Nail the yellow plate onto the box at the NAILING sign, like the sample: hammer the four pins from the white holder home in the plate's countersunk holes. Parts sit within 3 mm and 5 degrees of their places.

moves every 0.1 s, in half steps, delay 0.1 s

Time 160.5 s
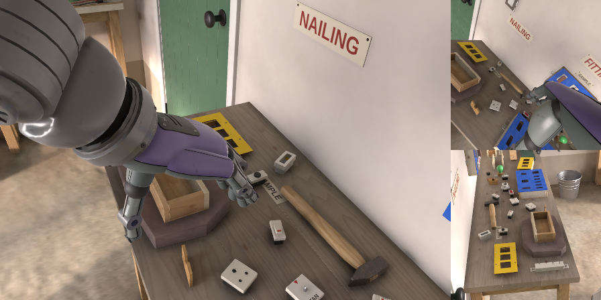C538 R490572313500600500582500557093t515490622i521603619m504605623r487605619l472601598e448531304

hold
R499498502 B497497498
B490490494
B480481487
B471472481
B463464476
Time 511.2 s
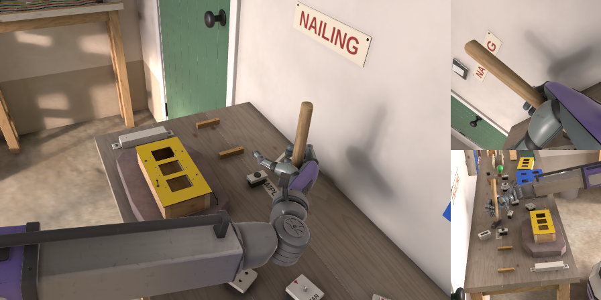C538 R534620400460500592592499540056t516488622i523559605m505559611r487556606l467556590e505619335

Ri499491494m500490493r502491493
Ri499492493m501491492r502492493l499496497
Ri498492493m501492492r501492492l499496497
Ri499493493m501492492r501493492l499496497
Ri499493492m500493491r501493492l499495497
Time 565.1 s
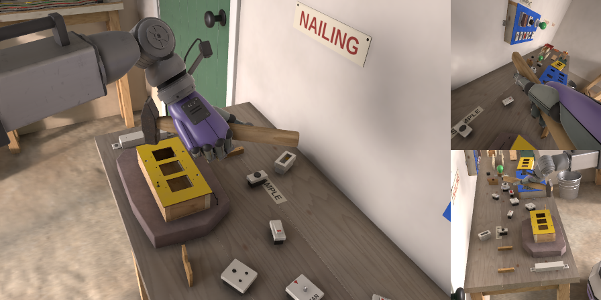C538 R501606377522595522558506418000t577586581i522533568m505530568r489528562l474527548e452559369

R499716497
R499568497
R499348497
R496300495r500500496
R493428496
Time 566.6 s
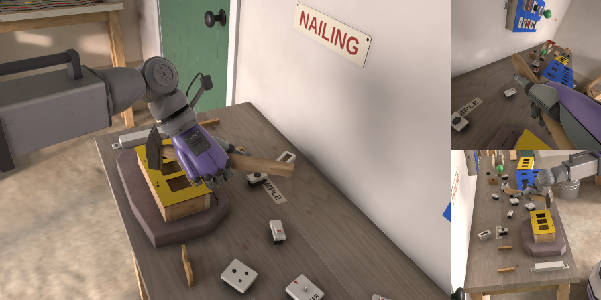C538 R501629377522595522558506418000t577586581i522533568m505530568r488527561l474527548e453578370

R496300495
R496404495
R501486498
R501498498
hold
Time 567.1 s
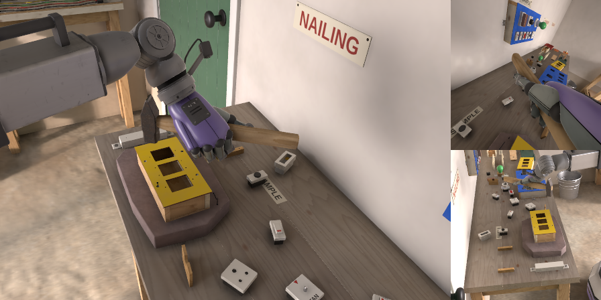C538 R501606377522595522558506418000t577586581i522533568m505530568r488527560l474527548e452559369

hold
hold
R499498497500498500500
R499498497497498498500
hold
R499520494
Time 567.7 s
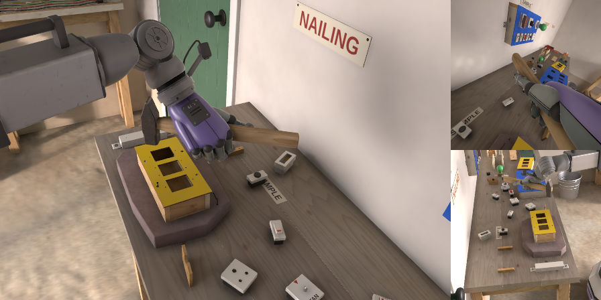C538 R501607377524595521559504419000t577586581i522533568m505530568r488527561l474527548e452560369

R501634496
R499718497
R499568497
R498344496
R496298495m500500494r500501496
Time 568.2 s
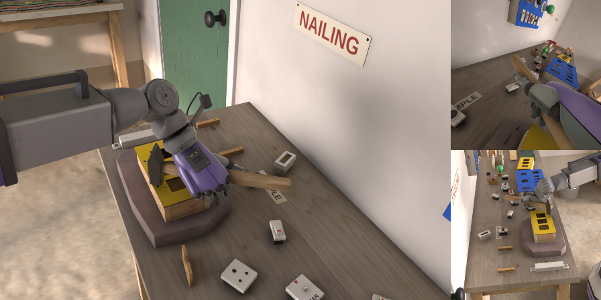C538 R502626377523595521558503419000t577586581i522534569m505531568r488527561l474527548e452581370

R496428495
R503622499
R503720499
R498568499
R497344498
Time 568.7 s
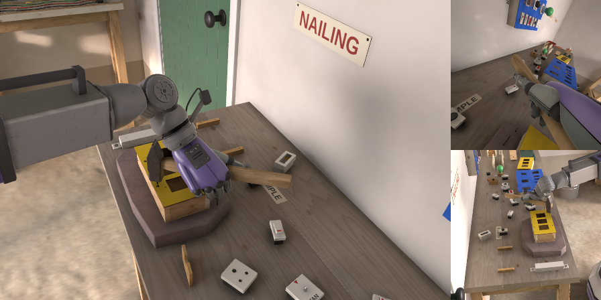C538 R502634377523595521558503419000t577586582i522533568m505530566r488527559l474527548e452579370

R494298494
R496426495
R503622499
R503720499
R499566497
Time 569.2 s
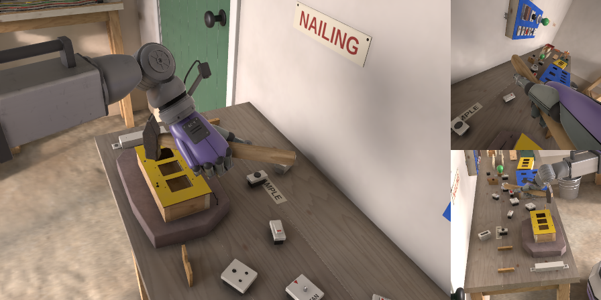C538 R501623377523595521558503419000t577586582i522534569m505530567r488527560l474527548e452568370

R498344496
R494300494
R496424495
R503622499
R503722499
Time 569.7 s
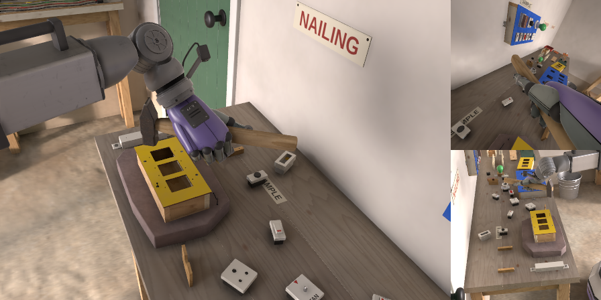C538 R501610377524595521558503419000t577586582i522534569m505530567r488527560l474527548e452561370

R499568497
R498346496
R494298494
R494428494
R502622501
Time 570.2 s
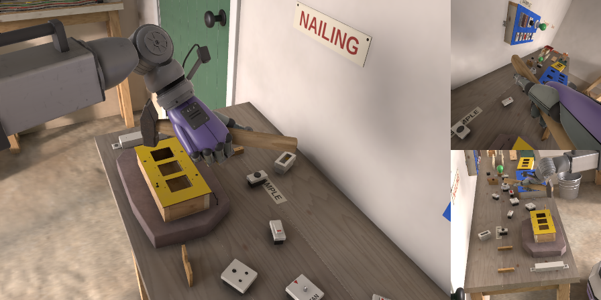C538 R501607377524595521558504419000t577586582i522534569m505530567r488527560l474527548e452561369

R503720499
R499568497
R498344496
R494302494
R496404495
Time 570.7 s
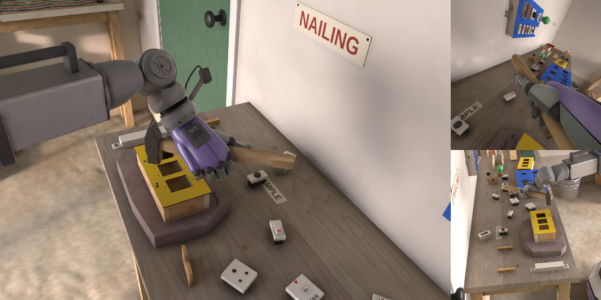C538 R501612377524595521558503419000t577586581i522534569m505530568r488527560l474527548e452570370

hold
hold
hold
hold
hold
R499498497500500500500
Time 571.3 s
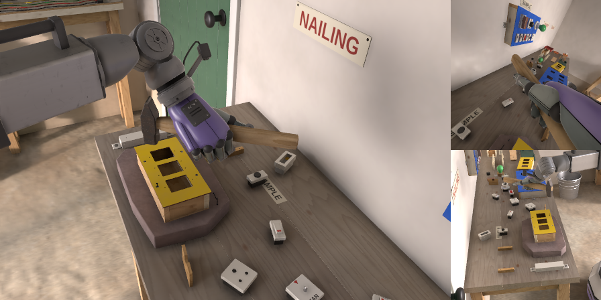C538 R501607377524595521558503419000t577586582i522533569m505530567r488527560l474527548e452560370

R501498496498500499500
R501498496
R501518496
R502634497499500502500
R501718498
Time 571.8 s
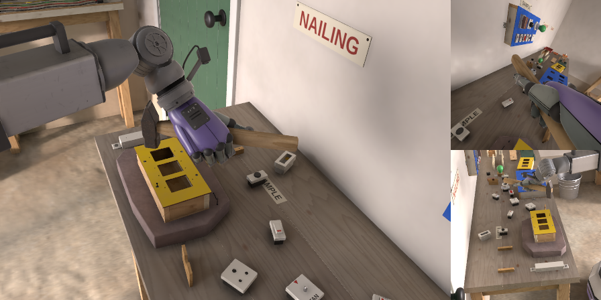C538 R502610377525595520558501419000t577586582i522533569m505530567r488527560l474527548e451562370

R499568497
R497342498
R494302494
R496428495
R503624499
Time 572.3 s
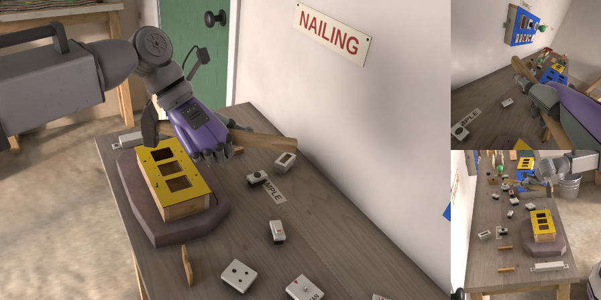C538 R501607376525595520558501419000t577586582i522534569m505530567r488527560l474527548e451562370

R503720499
R499568497
R498346496
R494298494
R495424497
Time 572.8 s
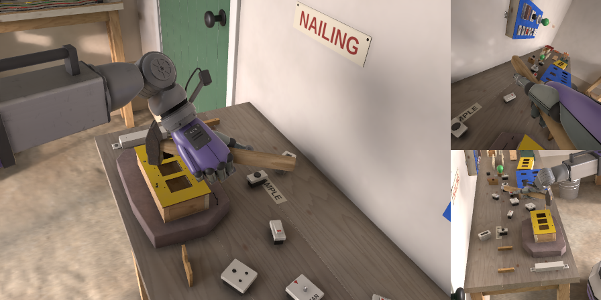C538 R502612377526595520558501419000t577586581i522534569m505530567r488527560l474527548e452571370

R502622501
R503720499
R499570497
R498344496
R494300494
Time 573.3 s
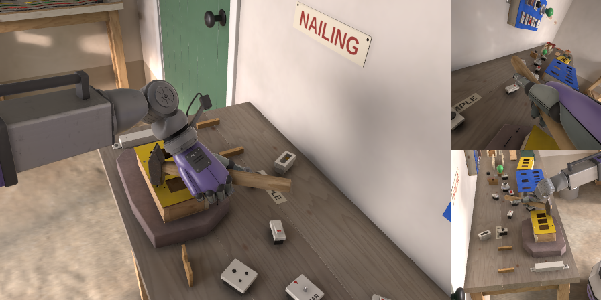C538 R502626377525595519558501419000t577586581i522534569m505530568r488527560l474527548e452582370

R494428494
R503624499
R503720499
R499572497
R497346498
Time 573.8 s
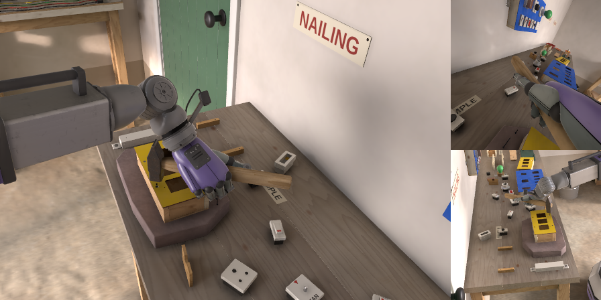C538 R502635377525595519559501419000t577586582i522534569m505530567r488527559l474527548e452580370

R494300494
R496424495
R503622499
R503720499
R499570497
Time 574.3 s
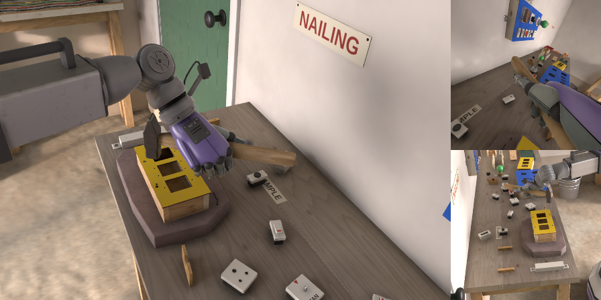C538 R502623377525595519559501419000t577586581i522534569m505530567r488527559l474527548e452568370

R498348496
R494300494
R493402496
hold
hold
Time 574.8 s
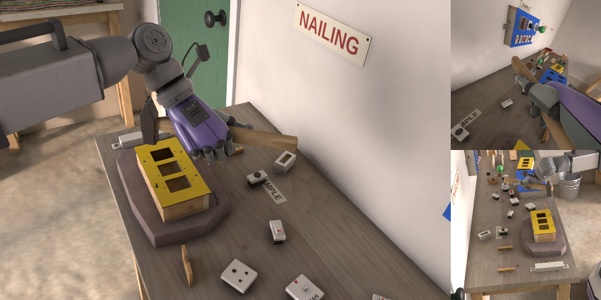C538 R501607377525595520559501419000t577586581i522534569m505530567r488527559l474527548e451561370

R499496497
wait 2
R501496496500500500500
R499496494498500499500
R496496495497500498500
R496496495496498499500
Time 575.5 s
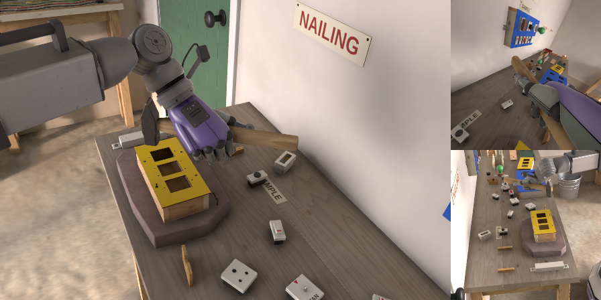C538 R502607376527594519559500419000t577586581i522534569m505530567r488527559l474527548e451562370

hold
R499520497499500502500
R501634498
R501718498
R499572497
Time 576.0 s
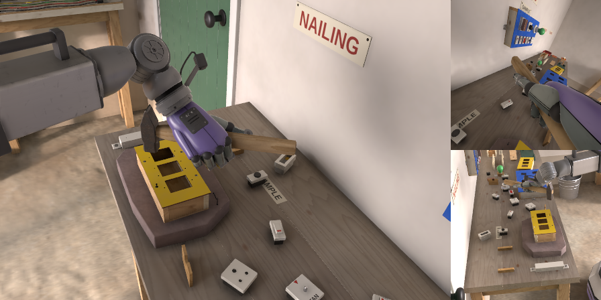C538 R502616376528594517559497419000t577586581i522534569m505530567r488527559l474527548e450569371

R497346498
R496306495
R496424495
R501622498
R502720501
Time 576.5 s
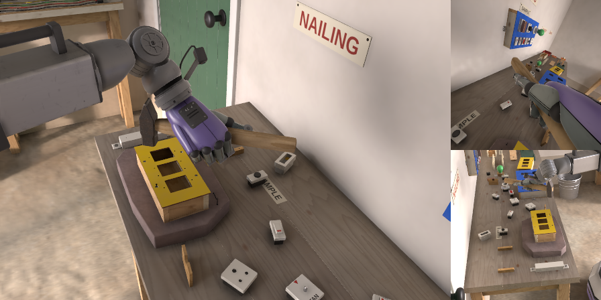C538 R501608376528595517559497419000t577586581i522534570m505530567r488527559l474527548e450563370

R499570497
R498344496
R496306495501500496500
R495424497
R501622498r501501496
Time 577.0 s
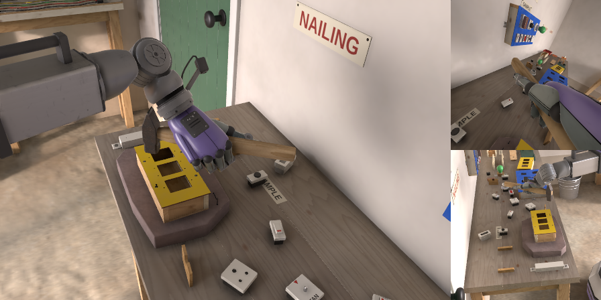C538 R501609376528595517559497419000t577586581i522534570m505530567r488527559l474527548e450564370

R503720499
R499568497
R497344498
R496306495
R496426495
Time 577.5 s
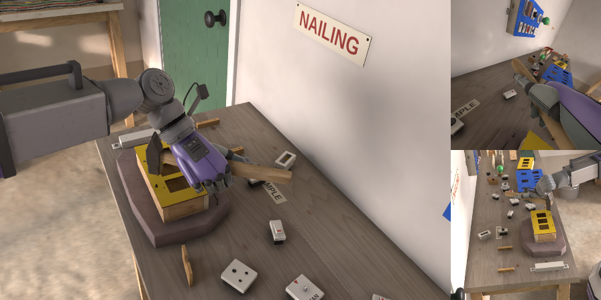C538 R502619376528595517559497419000t577586581i522534570m505530568r489527559l474527548e450572371

R503622499
R503718499
R499568497
R497344498
R496304495
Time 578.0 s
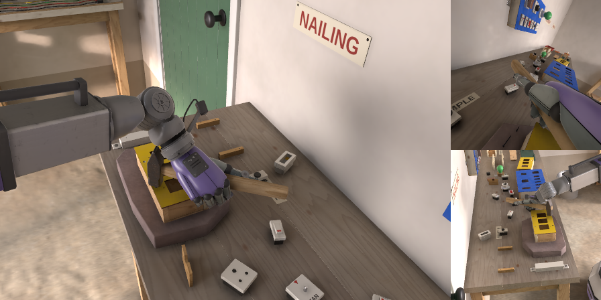C538 R502632376527595517559498419000t577586581i522534570m505530568r489527559l474527548e451582371

R496426495
R501622498
R503720499
R499572497500500500500
R498346496
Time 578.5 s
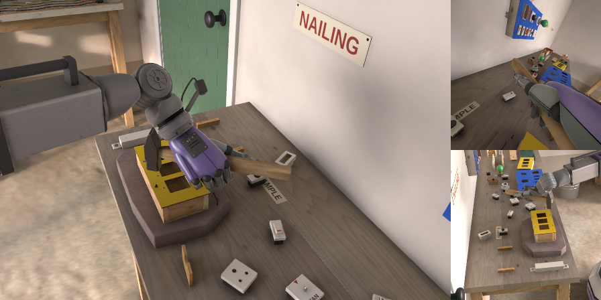C538 R502630376529594517559496419000t577586581i522534570m505529568r489527559l474527548e450581371

R496304495
R496428495
R503622499
R503718499
R499572497
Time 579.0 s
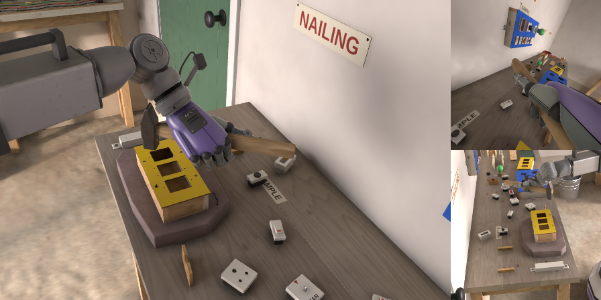C538 R502616376529594517559496419000t577586581i522534570m505529567r489527559l474527548e450570371

R497342498
R495306497
R496402495
hold
hold
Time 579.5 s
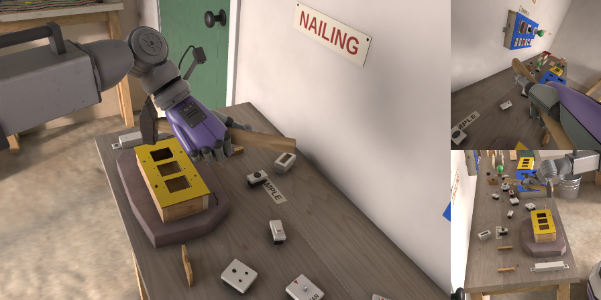C538 R501607376529594517559496419000t577586581i522534570m505529568r489527559l474527548e450563371

hold
R498494496
hold
hold
hold
